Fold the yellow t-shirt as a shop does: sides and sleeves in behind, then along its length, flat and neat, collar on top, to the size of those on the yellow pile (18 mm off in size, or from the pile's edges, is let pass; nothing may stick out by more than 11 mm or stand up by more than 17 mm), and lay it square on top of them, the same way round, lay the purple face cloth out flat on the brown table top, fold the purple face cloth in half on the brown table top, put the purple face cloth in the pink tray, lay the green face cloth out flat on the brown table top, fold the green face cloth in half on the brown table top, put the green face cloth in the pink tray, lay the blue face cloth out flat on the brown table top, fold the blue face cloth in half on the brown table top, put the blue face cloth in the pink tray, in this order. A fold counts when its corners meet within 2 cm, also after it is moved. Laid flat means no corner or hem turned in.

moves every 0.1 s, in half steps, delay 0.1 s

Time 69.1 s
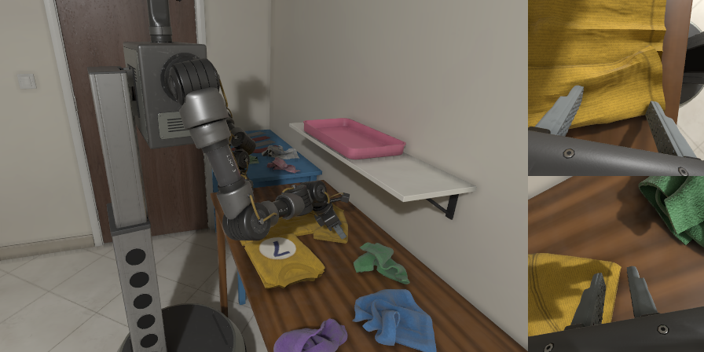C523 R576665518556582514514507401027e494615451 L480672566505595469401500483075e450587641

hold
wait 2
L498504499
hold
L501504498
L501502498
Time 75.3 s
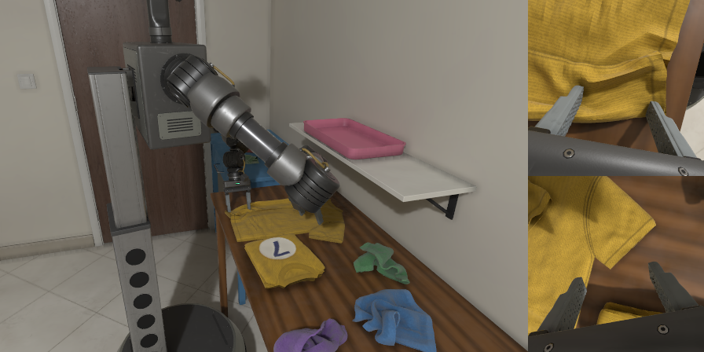C523 R546650520532590530569499428075e534582436 L479673575510595470405501470075e441587647

R440502507494466504500
R440504509495466502500
R440504509495466502500
R438506508495466502500
R438510508495466502500
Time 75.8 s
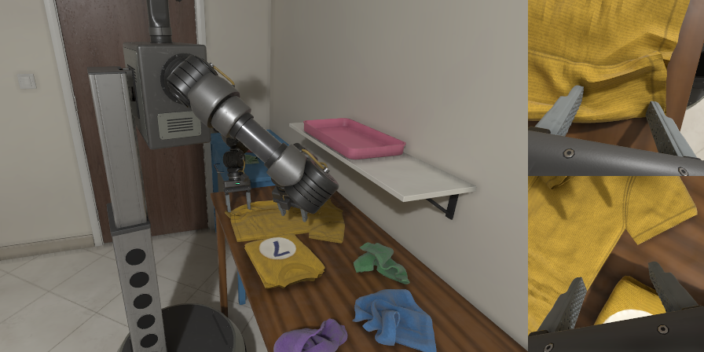C523 R531651522521592534587498451075e534583438 L479673575510595470405501470075e441587647

R438512508495466502500
R435516509495466502500
R433518510495466502500e494514519
R433520509495466502500e493516521
R435522509495466502500e492518523
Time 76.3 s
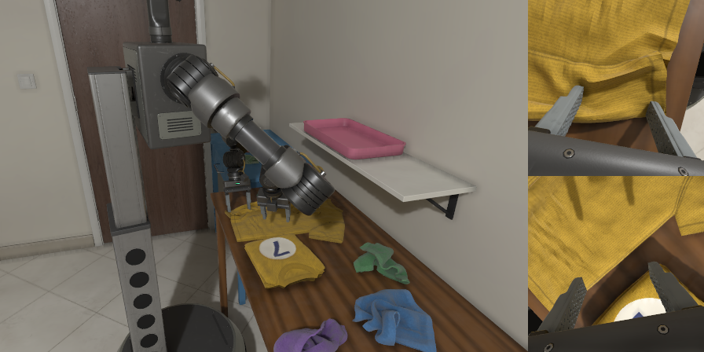C523 R515654524509594534598498479075e532586441 L479673575510595470405501470075e441587647

R435526509495468502500
R441526510497470503500
R447524508497474503500
R454522506497478501500
R465518507497482501500
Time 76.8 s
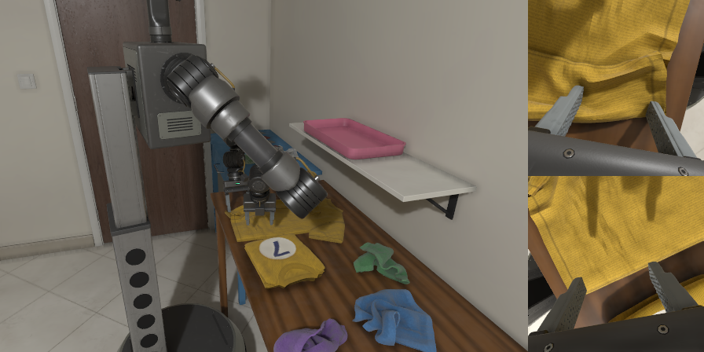C523 R500660526499595532600499505075e529592447 L479673575510595470405501470075e441587647

R474514504497488501500
R485508505
R493504501500498500500
hold
hold
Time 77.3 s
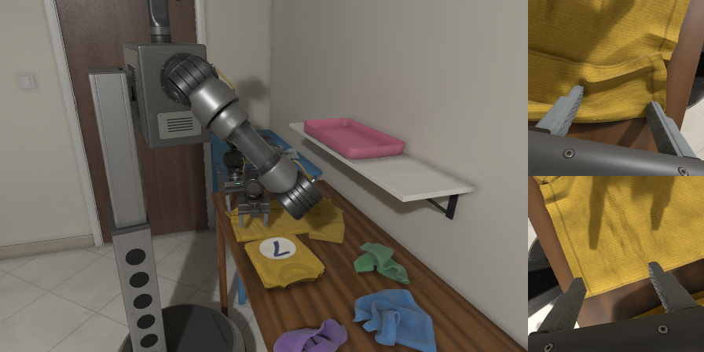C523 R495663527497595531599500512075e527594450 L479673575510595470405501470075e441587647

hold
R497510501500494500500
R492524503500486500500
R490534504500480500500
R491538505500480500500
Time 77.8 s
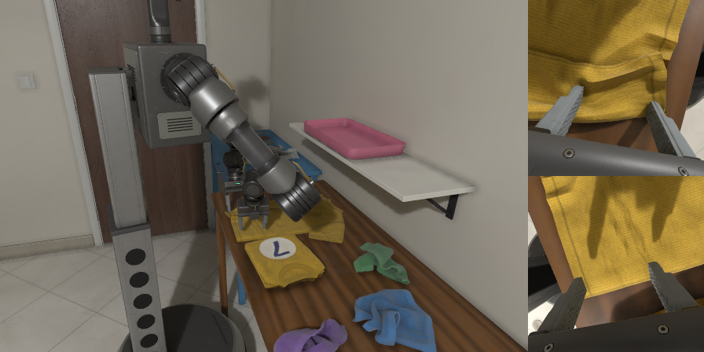C523 R494666527495595530598500518075e526595449 L479673575510595470405501470075e441587647

R493538506499486502500
R496532505499492502500
R500518504
hold
R499502502
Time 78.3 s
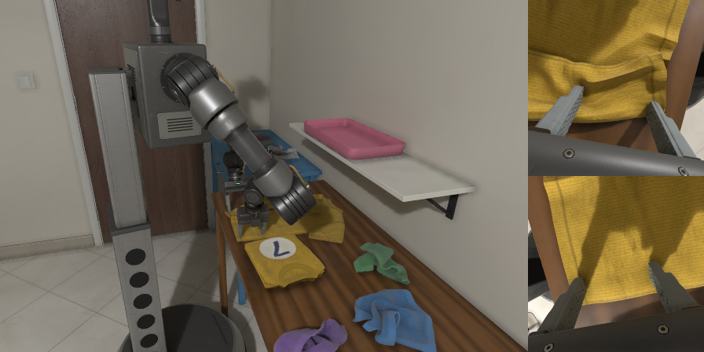C523 R494673528491595530596500527075e524598449 L479673575510595470405501470075e441587647

hold
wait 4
R499504502
hold
R499504502
hold
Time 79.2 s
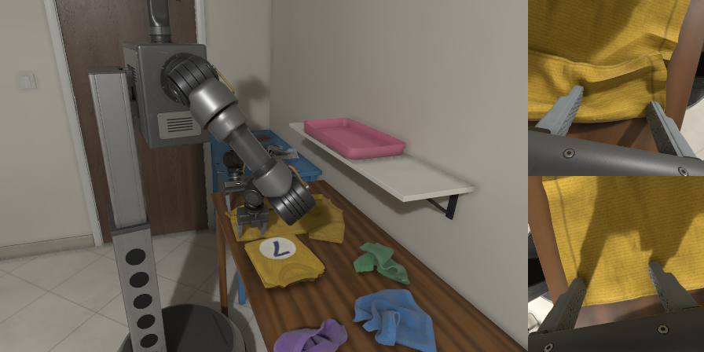C523 R493674528491595530596500527075e523598449 L479673575510595470405501470075e441587647

hold
hold
R501504503
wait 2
R501502498
R502502494
R505504489
R506504485
R505504483
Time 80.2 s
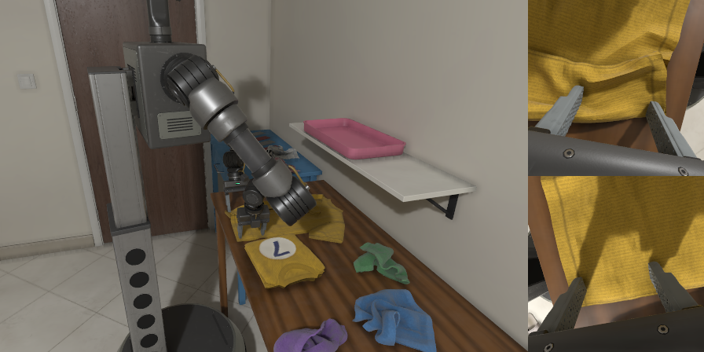C523 R494674528491595530596500527075e523598448 L479673575510595470405501470075e441587647

R505504483
R507504483
R507504483
R506504485
R505504487
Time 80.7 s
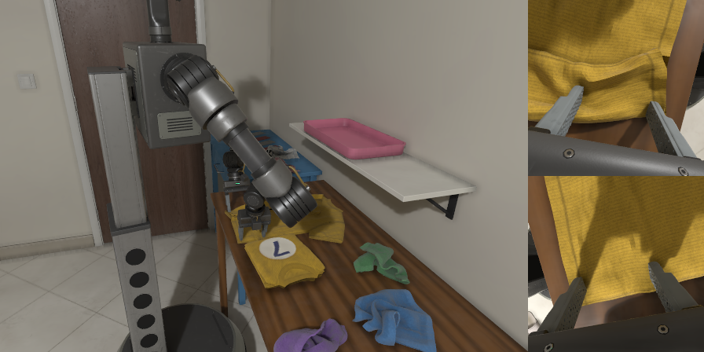C523 R495674524491595530596500527075e523597444 L479673575510595470405501470075e441587647

R504504491
hold
hold
R502504496498500499500
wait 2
L496500505501500503493
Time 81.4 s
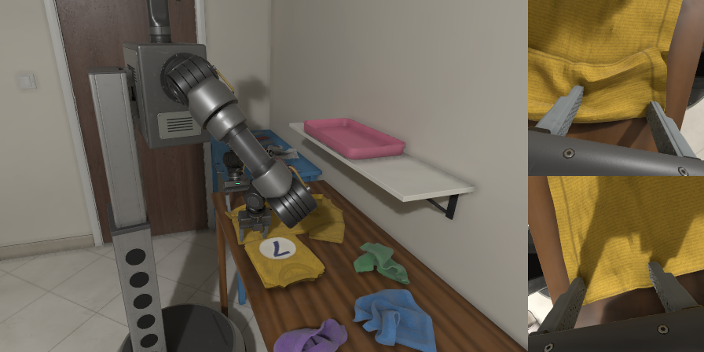C523 R495674523491595530596500527075e523596442 L479673575510595470405501470075e441587647

L495490507
L498478506502496501500
L500468504502492501504
L500468500500482500493
L500474496500474500500
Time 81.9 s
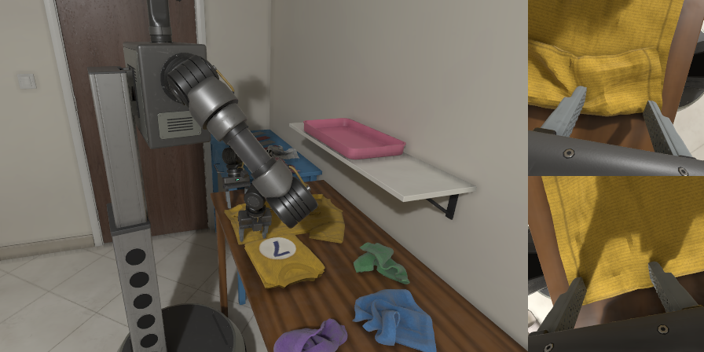C523 R495674523491595530596500527075e523596442 L478669577511595471406500466069e441585649

L495480491500468500500
L496482490500468500493
L495484487498468499493
L494486484498468499493
L492490483500468500496
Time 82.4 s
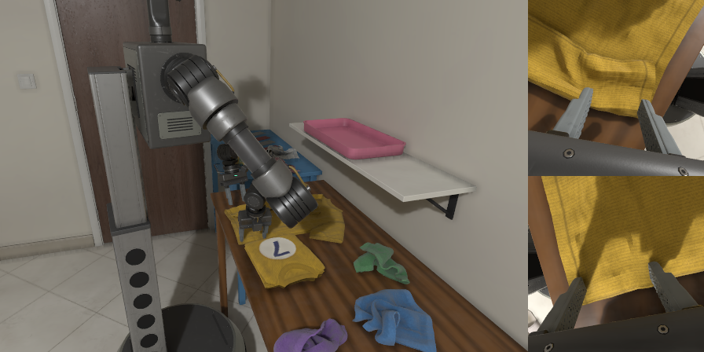C523 R495674522491595530596500527075e523596442 L477664574518595474418500442051e439586649

L493492482500468500500
L493494482500468500500
L494496484500468500500e509512484
L495498487500468500500
L495500487500466500500
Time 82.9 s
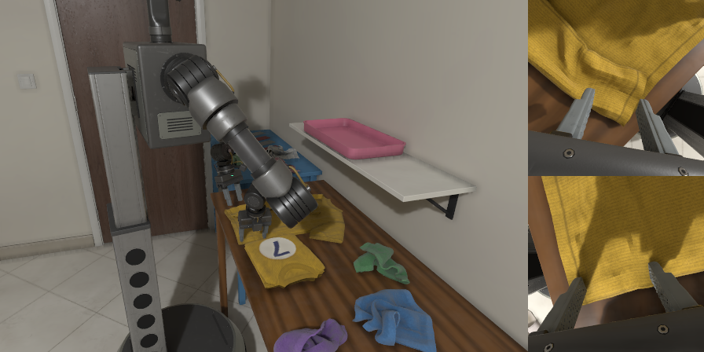C523 R495674522492595530596500527075e523596442 L475662570525595480437500422050e439589646

L493500486500468500500
L493500486499468497500
L494500489499468497500
L494500489501468498500
L496500490500472500500
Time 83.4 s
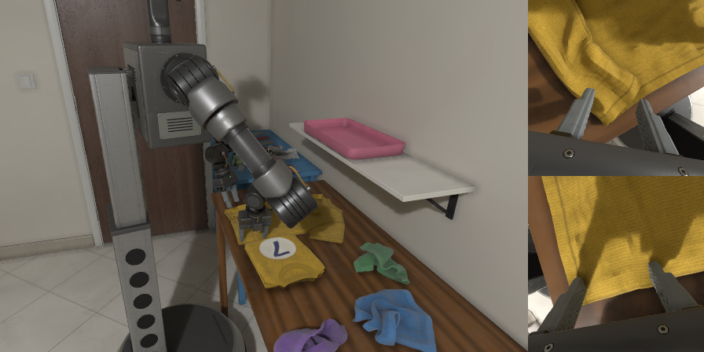C523 R495674522492595530596500527075e523596442 L473662568531594488462500408050e440594640

L496500490500476500500e532504470
L497502492500482500500e535496478
L498500495501488498500
L499500497500492500500e517496490
L500500500e510496496
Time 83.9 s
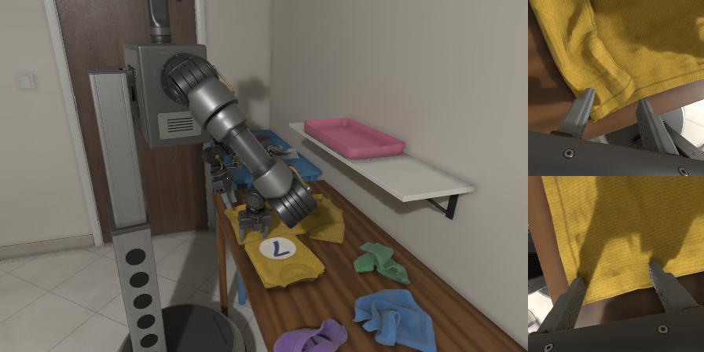C523 R495674522491595530596500527075e523596442 L473662565533594493478501403050e446595634

hold
hold
hold
L507506490500500500494e515496489
L511512479500498500500e521500481
L515522474500496500500e510508481
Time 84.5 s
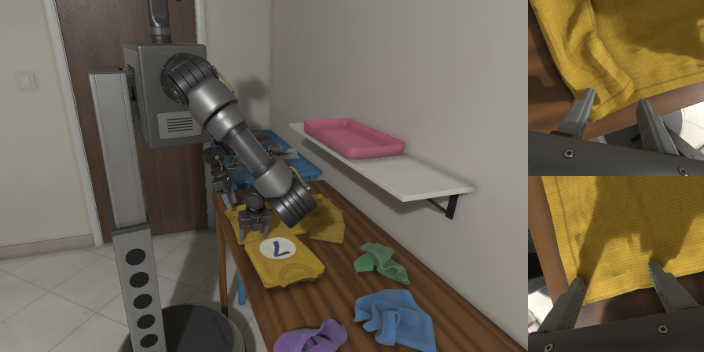C523 R495674522492595530596500527075e523596442 L473663564533594493479500402045e448595633

L516530477500496500500e494512489
L511534485e489508500
L507532494499498497500e491502507
L503522499e494498508
hold
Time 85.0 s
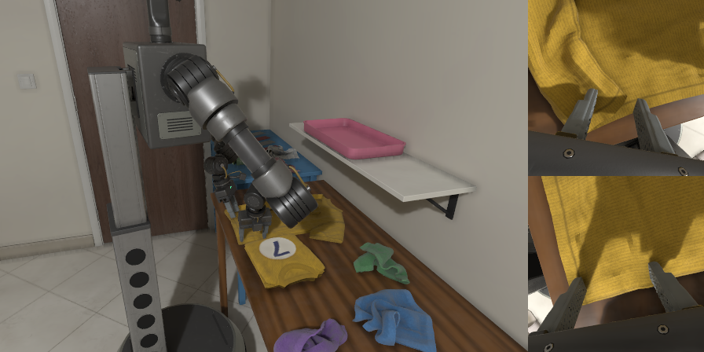C523 R495674522492595530596500527075e523596442 L476670560533594494482501402044e448596630

hold
hold
L499500502500500500495
L498500504
L498500506
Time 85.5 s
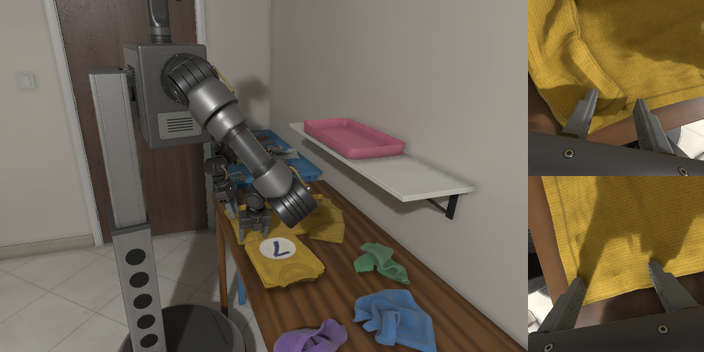C523 R495674522492595530596500527075e523596442 L476671560534594494482500402039e448596631

L498498506500500500495
L499500508
L499500508500500500495
hold
L499500502500500500495
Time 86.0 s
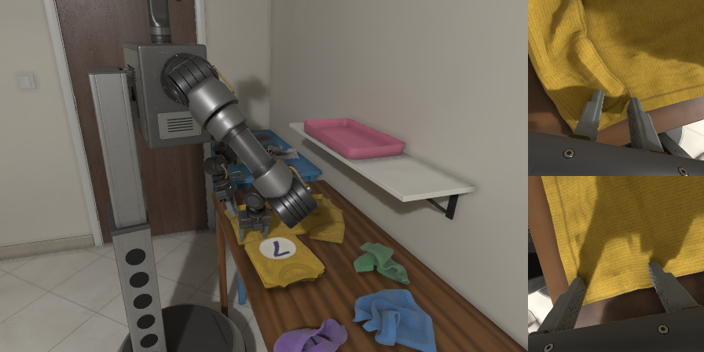C523 R495674522491595530596500527075e523596442 L476671562534594494482500402029e447595633

L500500500
L500500500500500500495
hold
L501500498500500500495
hold
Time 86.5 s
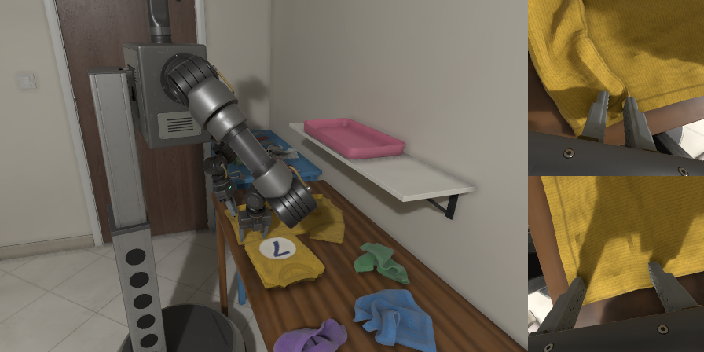C523 R495674522492595530596500527075e523596442 L476671562534594494482500402014e447595633

L500500500500500500495
hold
L500500500500500500497
L500498500
L499496502500500500497
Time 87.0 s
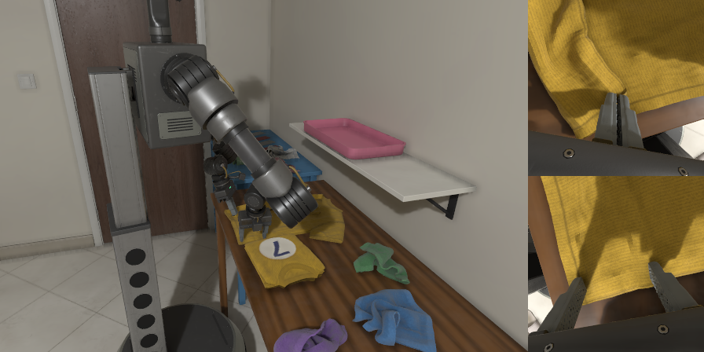C523 R495674522492595530596500527075e523596442 L476671562534594494482500402002e447595633

L497492507
L496486516499498502500
L493480521499496502500
L492478525500494500500
L490478528
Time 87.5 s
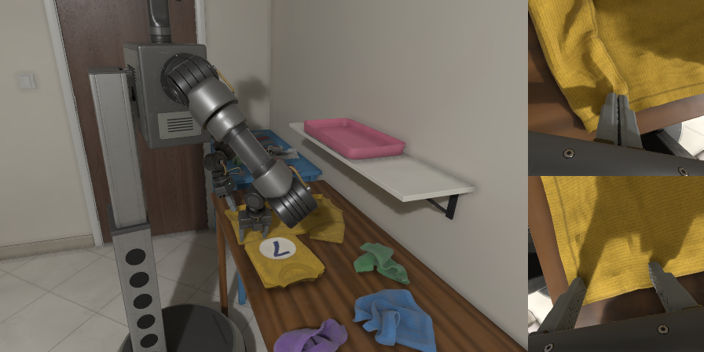C523 R495674522491595530596500527075e523596442 L474667565533594494483500401001e446595635

L491478531500496500500
L490478533500494500500
L490480535504492502500e511484509
L491482535506492501500e536478498
L493484536509492499500e553470492
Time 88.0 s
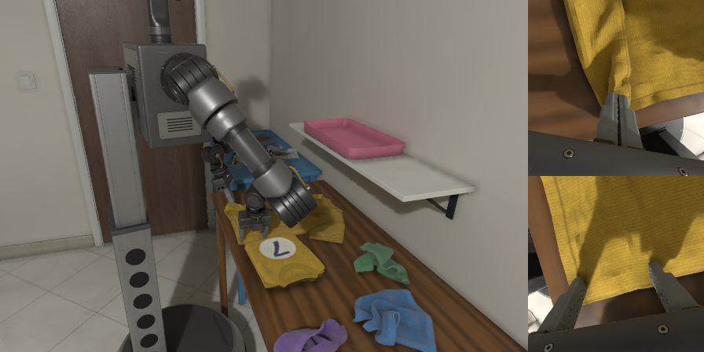C523 R495674522492595530596500527075e523596442 L472662573534594497488501401001e444592639

L493486538509492499500e559466490
L494490541509492499500e546462498
L490494539504492500500e524464515
L487500536497494503500e460476559
L487504531488496503500e398484592
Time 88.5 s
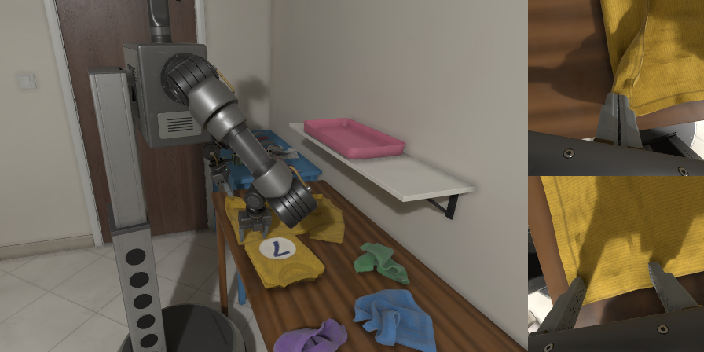C523 R495674522491595530596500527075e523596442 L470659582534594504495506400001e454584640

L491504531482500501500e369482594
L494504530481500498500
L499502523486500498500
L500502515489500500500
L501500507492502499500
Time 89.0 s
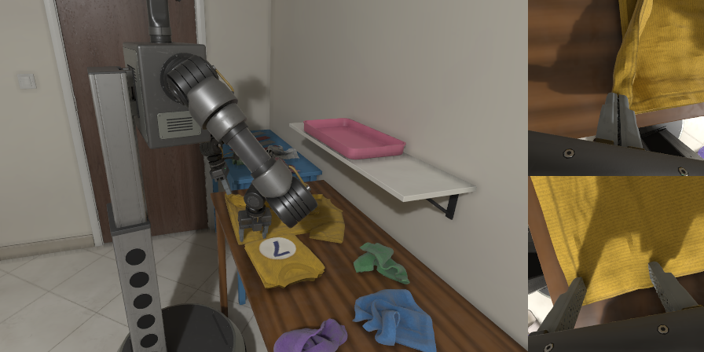C523 R495674522492595529596500527075e523596442 L468660590533594493496494400001e430580658

hold
hold
hold
hold
hold
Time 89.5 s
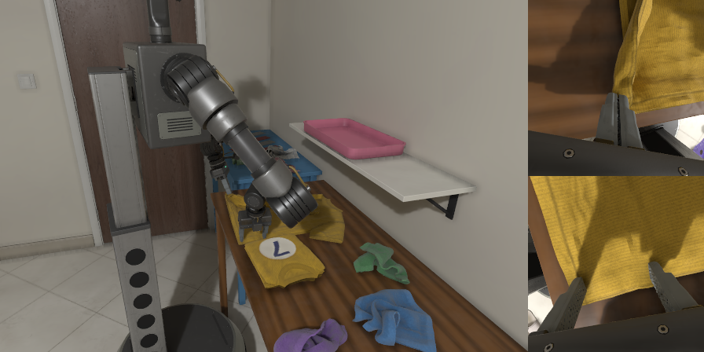C523 R495674522492595530596500527075e523596442 L467660590533594490495491401001e425579660

hold
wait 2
L501502498502498501500
L502506496503498499500
L501510492504496500500
L501514487507496499500
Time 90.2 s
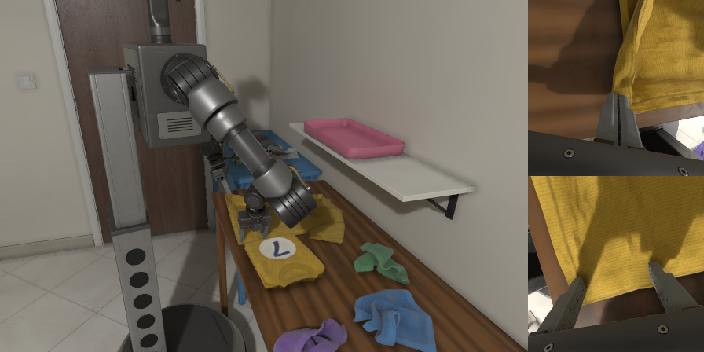C523 R495674522492595530596500527075e523596442 L468661590534594491496492400001e426580659

L503516484507494499500
L503516482507494499500
L505514478506494501500
L504512476
L506510476504496502500
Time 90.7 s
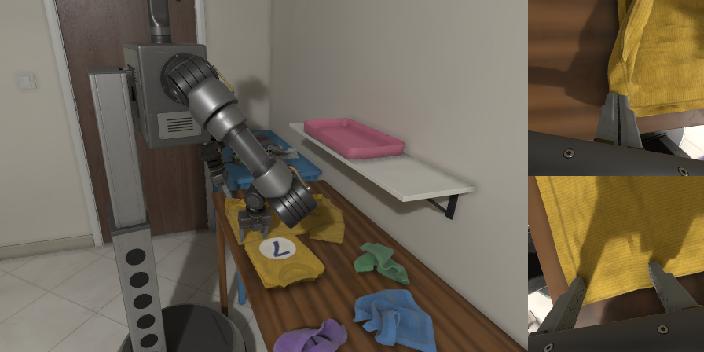C523 R495674522492595530596500527075e523596442 L468664586535594498501497400001e430585653

L505510478504494500500
L506510476503494499500e526520465
L506510476502494501500e522520468
L506510476e520520467
L506510475500496500500
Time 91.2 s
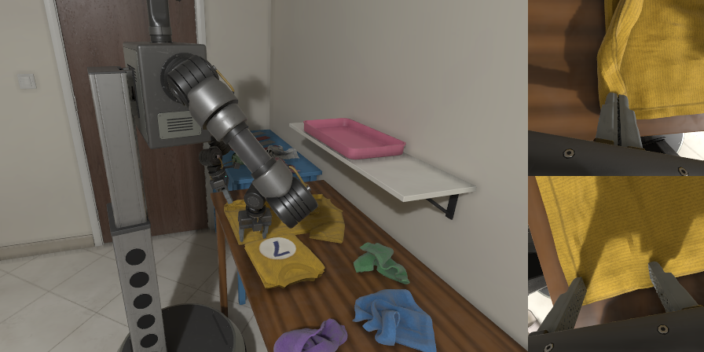C523 R495674522492595530596500527075e523596442 L469667580534594502505500400001e437591645

L506512476500496500500
L506512476500494500500
L505512478
L504510480500496500500
L504508486
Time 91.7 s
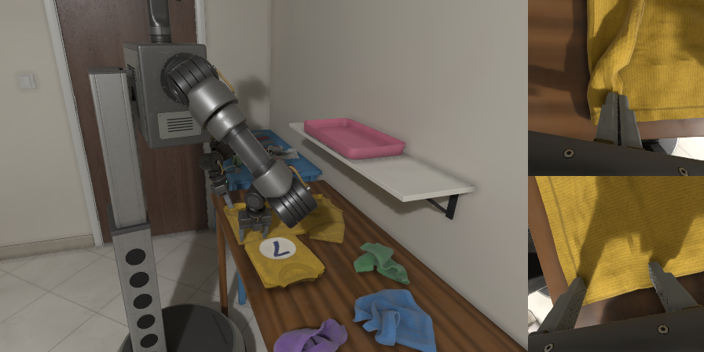C523 R495674522492595530596500527075e523596442 L471670574534594503508500400001e439596638

L503506488500498500500
hold
hold
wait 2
L499500502
L498500506498500499500
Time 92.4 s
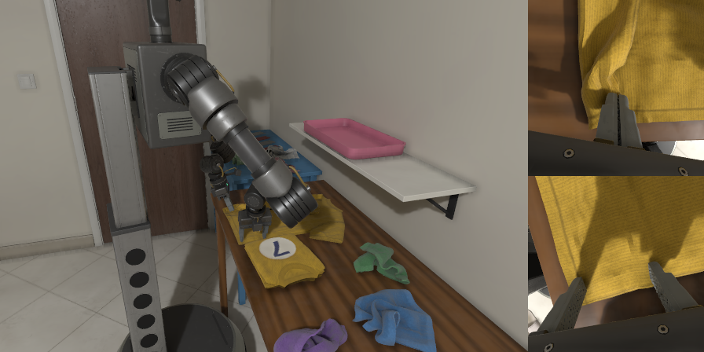C523 R495674522492595530596500527075e523596442 L471671572534594503510500400001e439598636

L496500509496500498500
L496502514494500499500
L495502517494500499500e506464537
L494500519491500501500e503462540
L494500519489500500500e493464543
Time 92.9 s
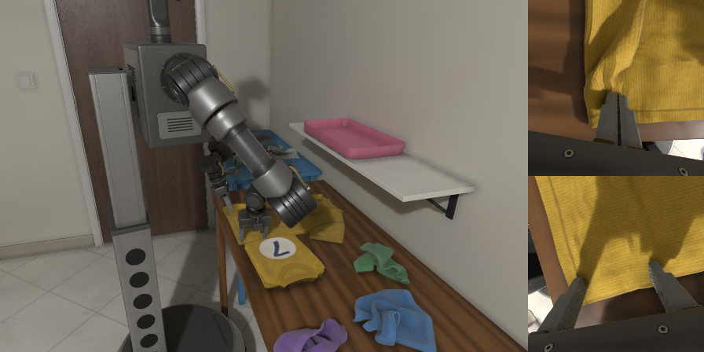C523 R495674522492595530596500527075e523596442 L471671574535594500510497401001e440592642

L494498519486500498500e484464543
L494498519484500497500
L496496520483500499500
L497496516481500498500
L499494513477500497500
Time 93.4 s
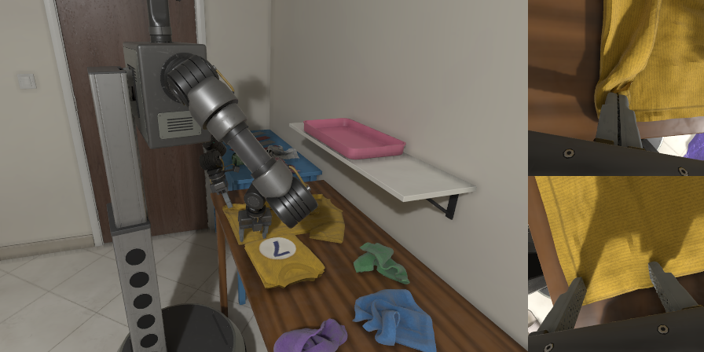C523 R495674522492595530596500527075e523596442 L469671579535593490510485402001e436584652

L499494508476500496500
L499492506476500496500e465480526
L500492504476500496500
L500492504477500499500
L498492504477500499500
